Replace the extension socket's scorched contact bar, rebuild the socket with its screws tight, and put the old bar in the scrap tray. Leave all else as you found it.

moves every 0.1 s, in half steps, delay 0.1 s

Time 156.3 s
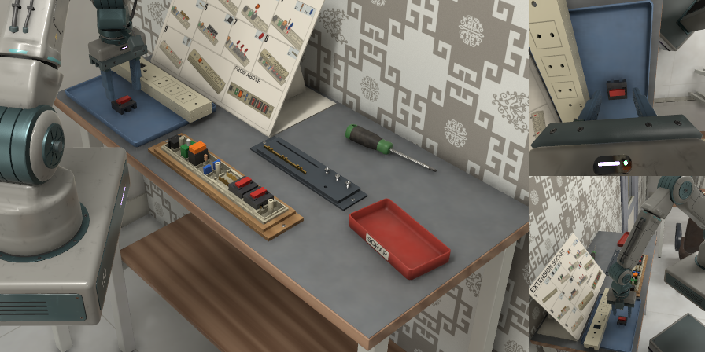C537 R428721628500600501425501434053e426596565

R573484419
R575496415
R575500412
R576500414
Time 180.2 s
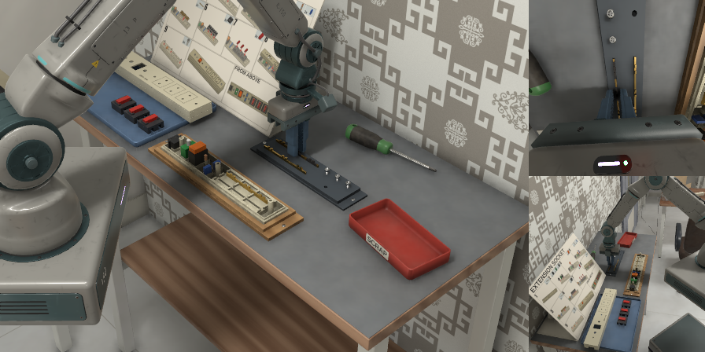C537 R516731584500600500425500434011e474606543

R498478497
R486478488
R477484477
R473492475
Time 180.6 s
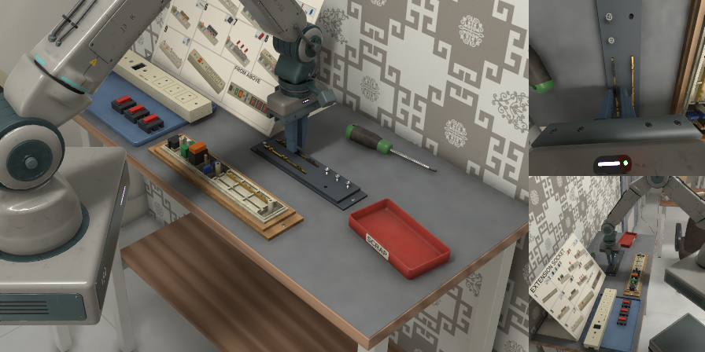C537 R514727583500600500425500434011e472602541

R475500476
R485506486
R495508493
hold
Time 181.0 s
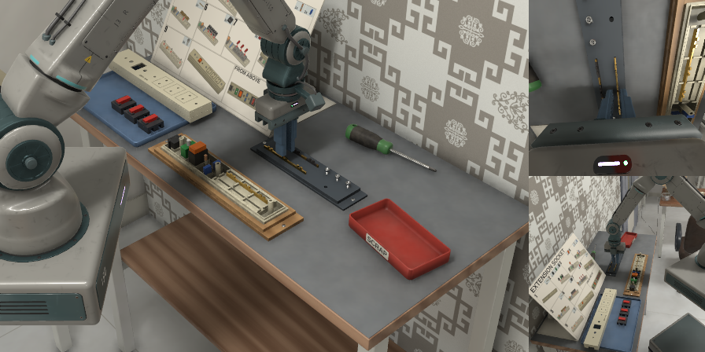C537 R510727579500600501425500434011e471600540

R500502500
hold
hold
R500506500
R500512500500502500500
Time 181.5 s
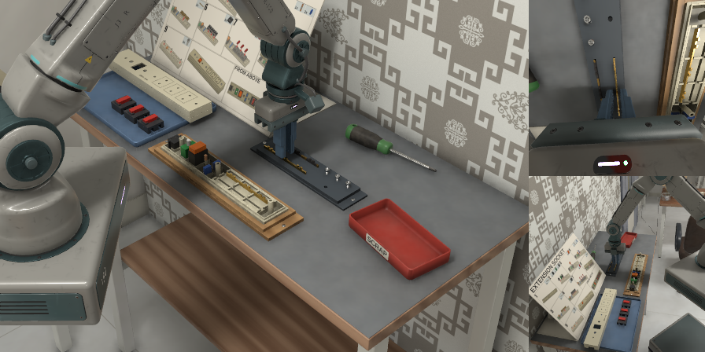C537 R510728579500600500425500434011e471600540

R500516500
R500512500
hold
R500502500
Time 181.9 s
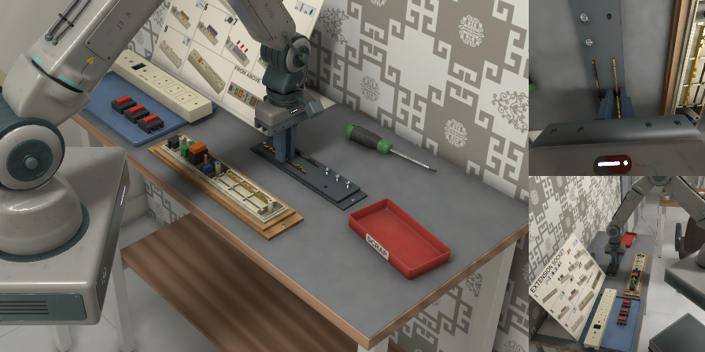C537 R510731579500600500424500434011e472601541

hold
hold
R499500498500500500488
hold
hold
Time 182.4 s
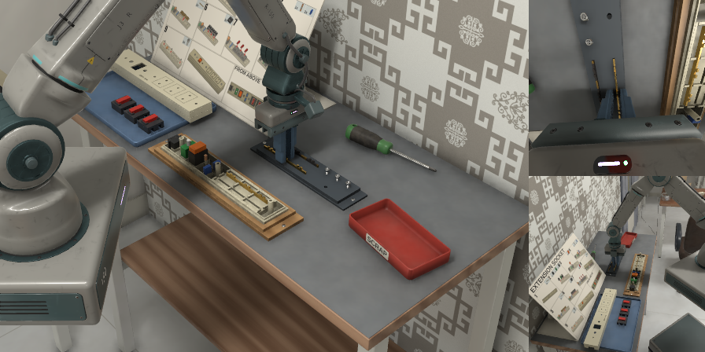C537 R510731579500600500425500434002e472602541

hold
R502498499
R502486499
R500472500
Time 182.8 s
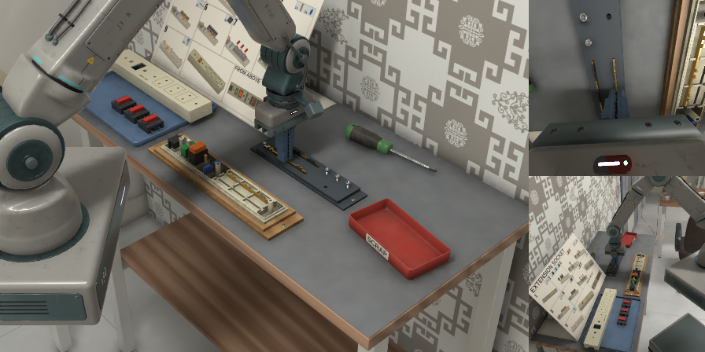C537 R510731579500600500425500434002e472602541

R497456495
R490450485
R473452462
R457460440
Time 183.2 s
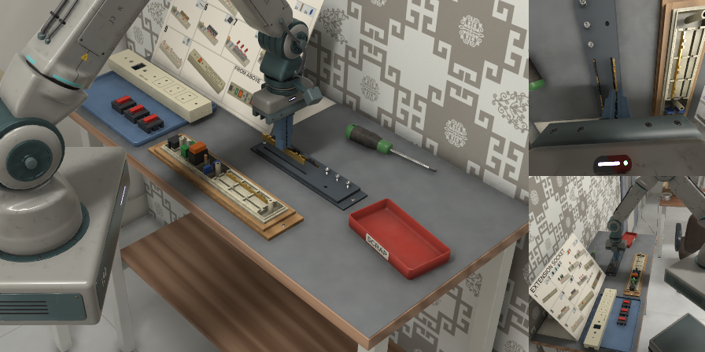C537 R509722577500600501424500434002e468596538

R446476423
R442492418498500501500
R442504418
R446510423
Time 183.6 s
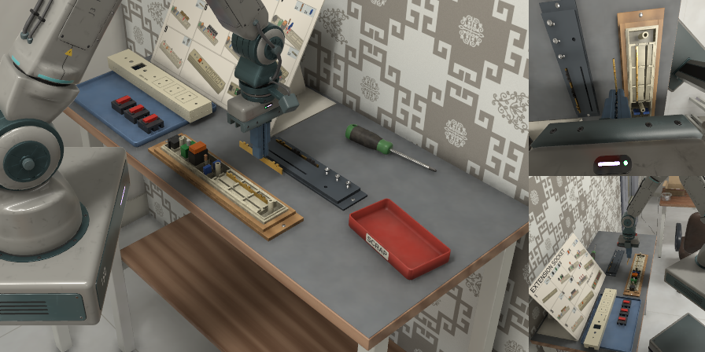C537 R497718562500600500424500434002e460587529

R457522440
R473530462
R488530484
R497522495
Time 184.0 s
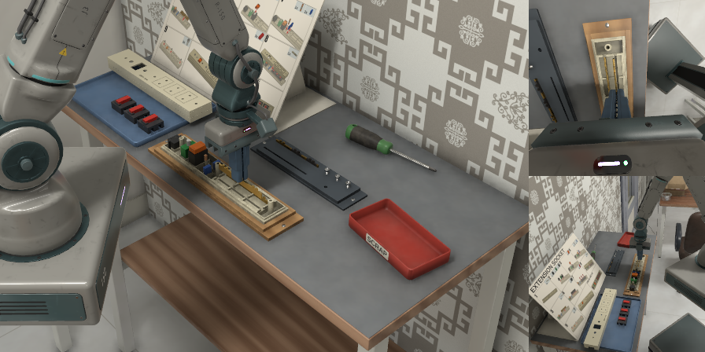C537 R489722551500600500424500434002e458584525

R499510498
hold
R500500500
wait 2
R500504500503500500500
R498508501505500504500
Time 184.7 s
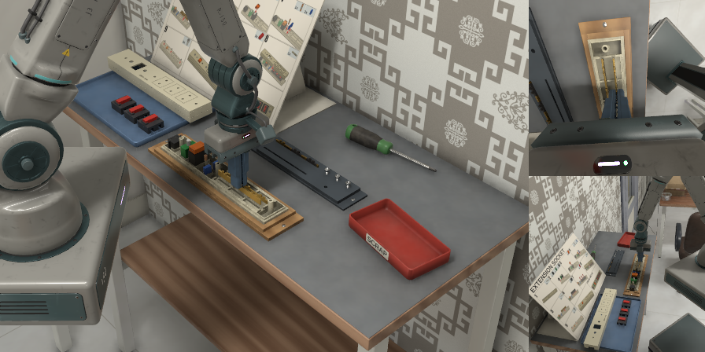C537 R489724551500600500424500434002e460586526

R500512500
R500510500
R502506499
R502502496
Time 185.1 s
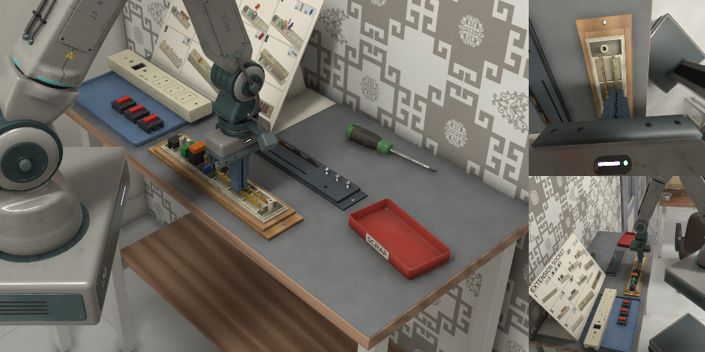C537 R489726551498600502424500434002e462587526

R503502498
R502506499498500497500
R502508499495500496500
R502508499
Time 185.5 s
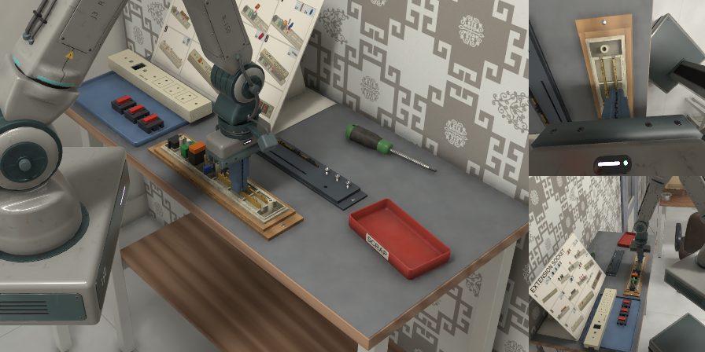C537 R489727551499600501425500434002e462587528

R502506499499500498500
R500502497
hold
hold
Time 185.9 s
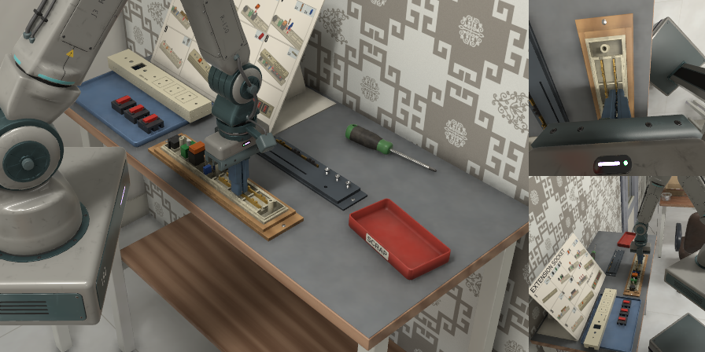C537 R489728551500600500425500434002e462588529

R500500497
R502502499
hold
hold
R500502497500500500510
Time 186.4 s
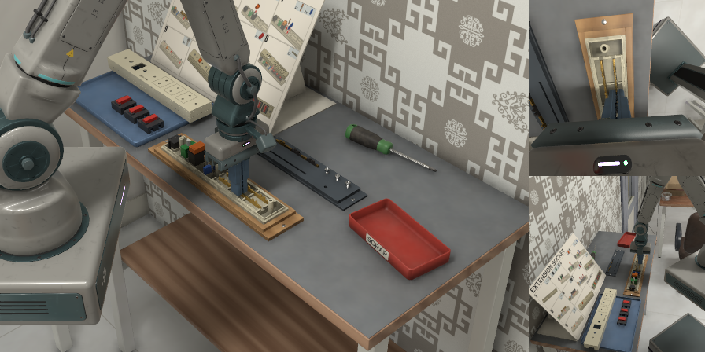C537 R489728551500600500425500434002e462588529

hold
hold
R500500500
R500498500
R500486500
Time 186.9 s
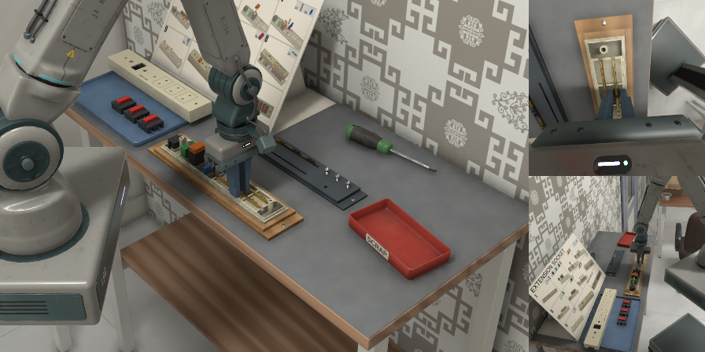C537 R489729551500600500425500434012e462588529

R500474500e486486483
R500470500e483484480
R500474500e484486484
R500486500e491492491
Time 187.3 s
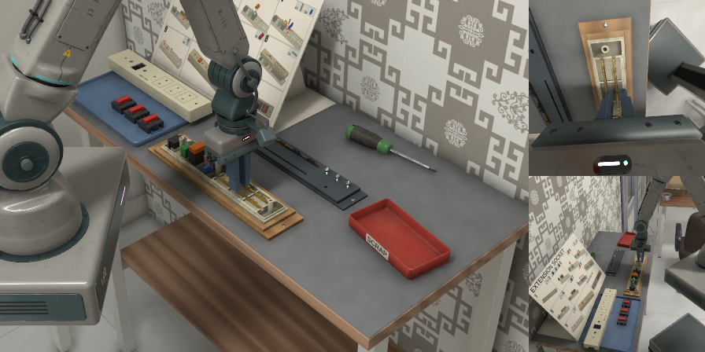C537 R489724551500600500425500434012e460585526

Re498498497
hold
hold
R499492498500500500540
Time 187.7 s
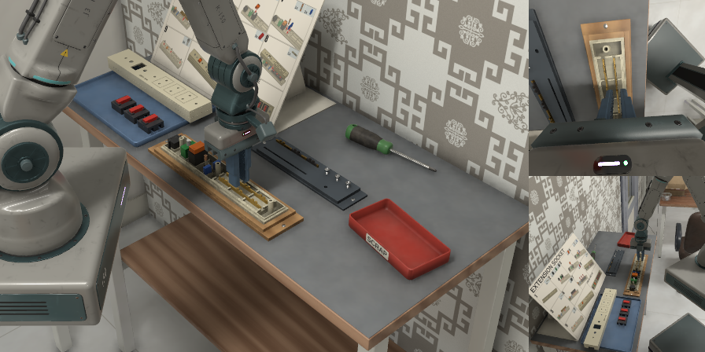C537 R489723551500600500425500434012e459585525

R497484502500500500540
R481478521500500500530
R464478545
R447486567
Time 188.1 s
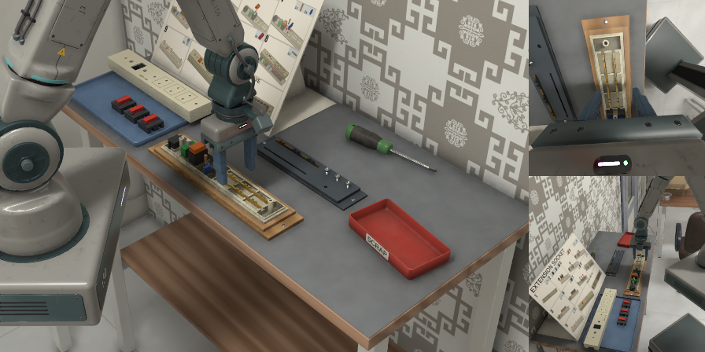C537 R487719554500600500425500434053e456583525

R438494578
R433500582
R431500583
R432500585500500500500
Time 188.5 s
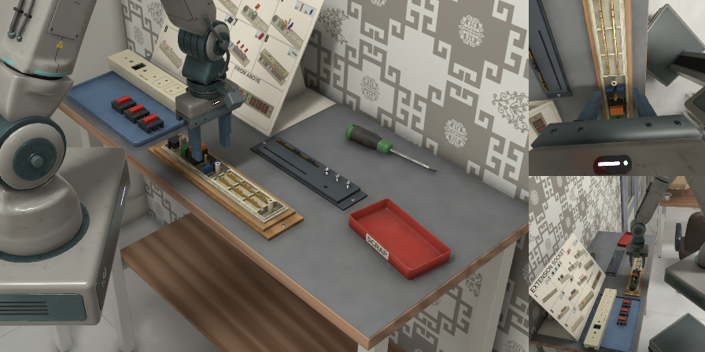C537 R472718572500600500425500434053e447583536

R432500585
R431500583
R431498583
R431498583
